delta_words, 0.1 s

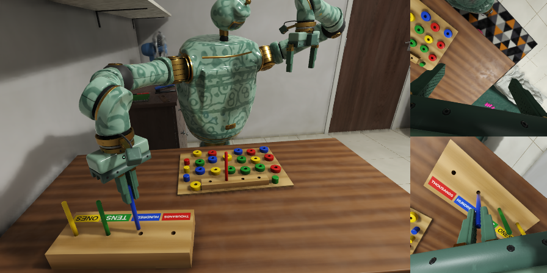R -180 316 400, 1 100 1, -62 1 -78, 9. L 355 142 900, 1 100 0, 87 0 49, 110. Camera 477, -2 42 91, 100 5 0

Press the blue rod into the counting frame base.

R right 4 down 1 near 3 close 9 L right 0 tipaway 0
